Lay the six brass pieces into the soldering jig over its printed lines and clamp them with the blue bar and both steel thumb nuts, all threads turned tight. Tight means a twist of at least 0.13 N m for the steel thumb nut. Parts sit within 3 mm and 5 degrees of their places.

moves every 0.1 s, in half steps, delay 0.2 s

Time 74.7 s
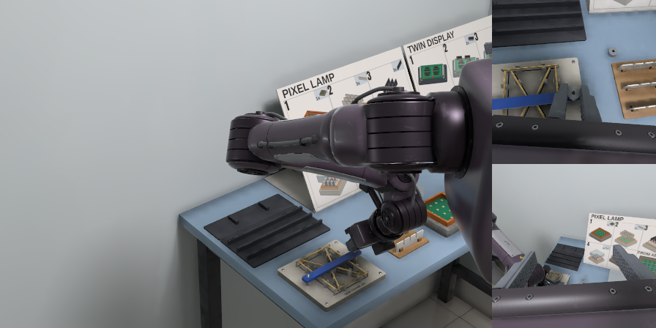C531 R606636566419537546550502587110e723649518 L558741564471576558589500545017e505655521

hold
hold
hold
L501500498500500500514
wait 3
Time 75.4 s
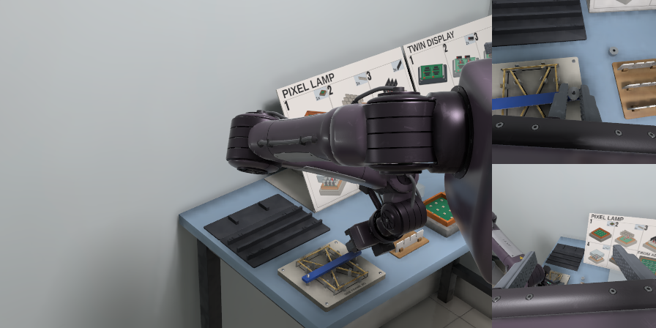C531 R606636565419537546550501587110e723649518 L558741564471576558589500545017e505655521

hold
hold
L500498497
Le514484521
Le527468543
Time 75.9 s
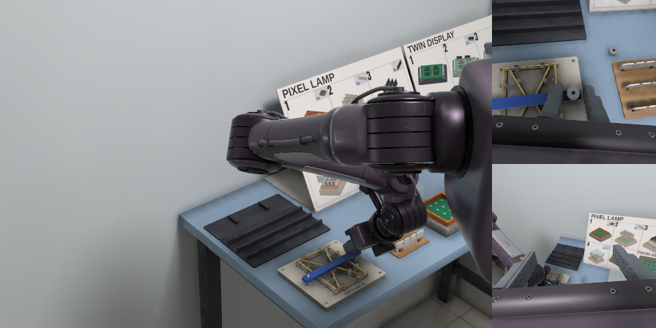C531 R606636566419537546550502587110e723649518 L558741564471576558589500545031e506655522

Le534460548
Le538458546
Le543456545
Le549452544
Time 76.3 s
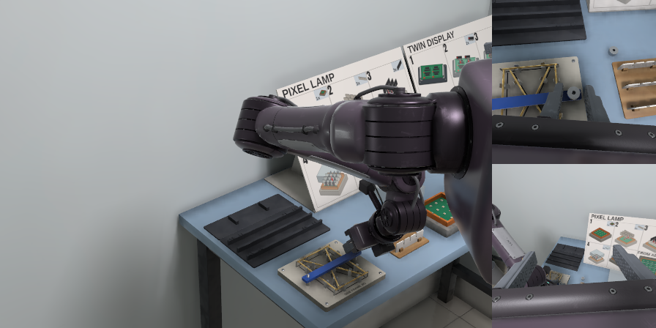C531 R606636566419537546550502587110e723649518 L558741564471576558589500545031e512647531

Le553450543
Le560448540
L500500497497494500500e559460532
L498498499494476498500e542488518
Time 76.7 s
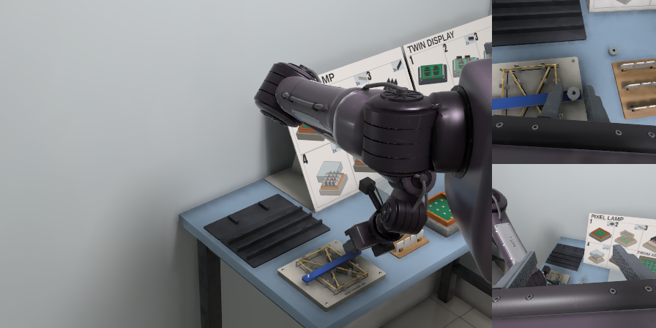C531 R606636566419537546550501587110e723649518 L558741564471576558589499545031e524636541

L497498497492454494500e531508509
L497500495490432490500e531510509
L497498495488418486500e541488513
L498498493490412484500e536474513
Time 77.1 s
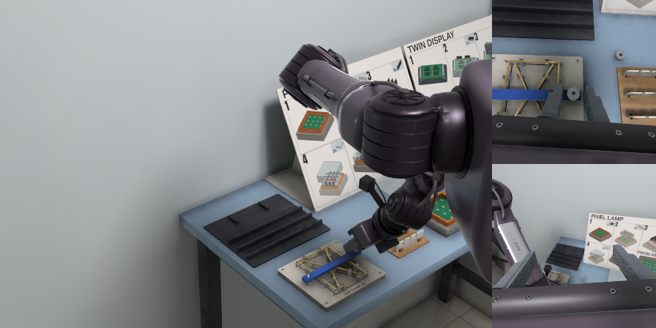C531 R606636566419537546550501587110e723649518 L557741564459581542570499572031e532635544

L501498496491412482500
L501498493493412479500e499484502
L498500493498410480500e488482498
L501498496503412480500
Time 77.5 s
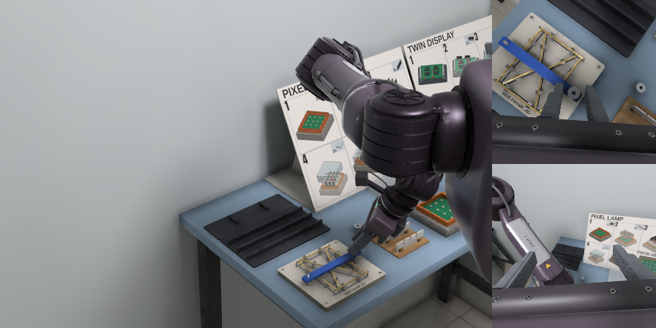C531 R607636566419537546550502587110e723649518 L557741563455589505509499600031e536631545

L501500496505412481500
L499502494508412481500e457496486
L501502496512412482500
L503500497514414486500
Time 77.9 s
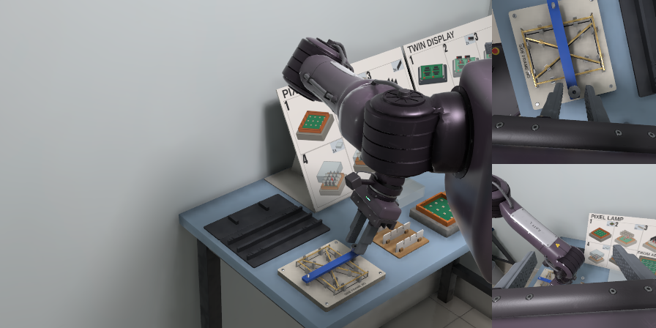C531 R607636566419537546550502587110e724649517 L558741563470594484450499587031e527631542

L501502496516414490500
L500500500519412492500e441514465
L500502500521412493500
L503502500521412496500
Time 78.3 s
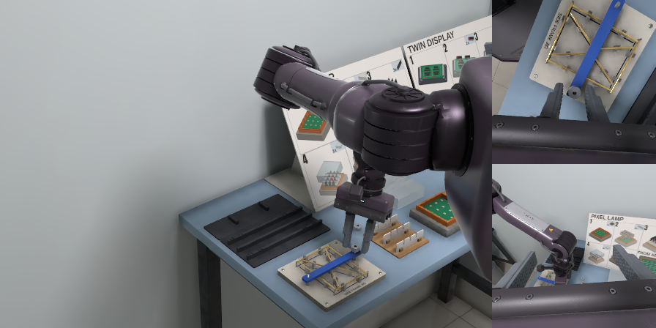C531 R606636566419537546550501587110e724649517 L558742563494599484404498528031e513634535

L500500500520416501500
L500500500516430503500
L501500498512448502500
L501500498507472501500
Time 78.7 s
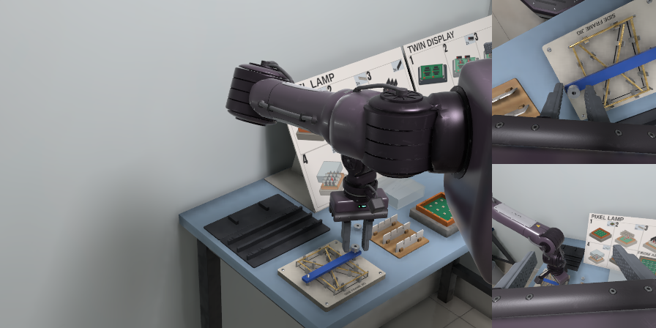C531 R606636565419537546550501587110e723649518 L558742563500600496404499472031e504638528

hold
L500498500500500500500
hold
L501498498500500500469
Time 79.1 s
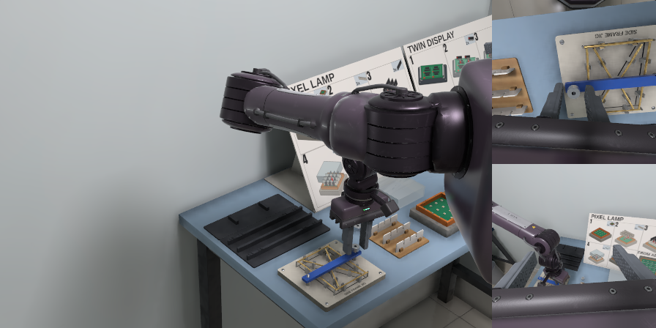C531 R606636566419537546550502587110e723649518 L558742563500600500411500455031e503639527

hold
L498500499
L498500499
hold
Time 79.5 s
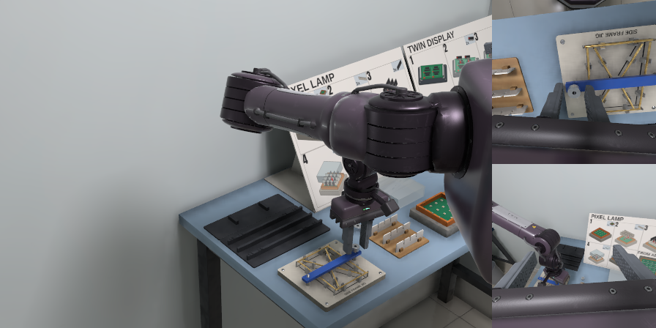C531 R606636566419537546550502587110e723649518 L558742563500600500411500455017e503639527

hold
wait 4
L500500500500546500500
L500500500500594500500e508482512
L500500500500608500500
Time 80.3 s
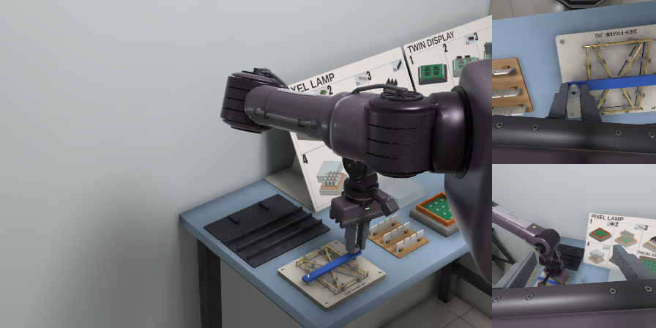C531 R606636565419537546550501587110e723649518 L558742563500600500405500468017e504638527

L500500500500608500500
L500500500500608500500e508476512
L501500498500606500500
L501500498500606500500
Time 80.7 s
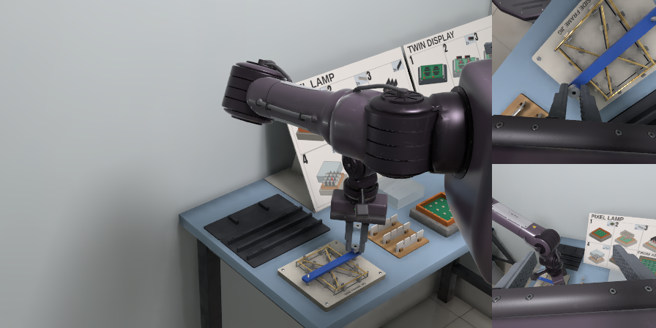C531 R606636565419537546550501587110e723650518 L558742563500600500408500539017e505633530

L501500498500608500500e513476513
L501500498500608500500
L501500498500608500500e506494505
L501500498500608500500
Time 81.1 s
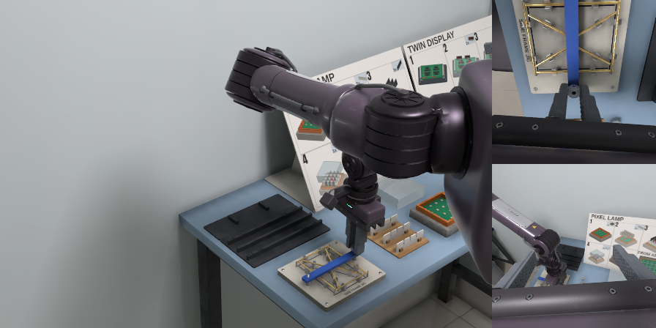C531 R606636566419537546550501587110e723649518 L558742563500600500467500594017e508628532

L501500498500608500500e502502501
L501500498500608500500
L501500498500608500500e500502500
L501500498500608500500e497506497
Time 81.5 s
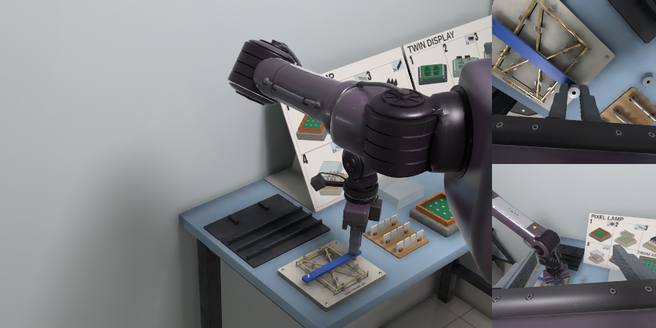C531 R606636565419537546550501587110e723650518 L558742563500600500548500588017e508628532

L501500498500606500500
L500500497500606500500e502500501
L500500497500608500500e500502500
L500500497500608500500e500502500
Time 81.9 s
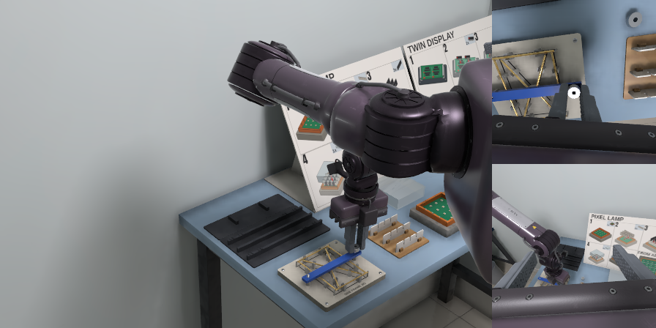C531 R606636566419537546550501587110e723649518 L558742563500600500597500524017e508628532

L500500497500608500500e503502503
Re501498498 L500500497500608500500e502508501
L500500497499608502500
L500500497500608500500e503500503
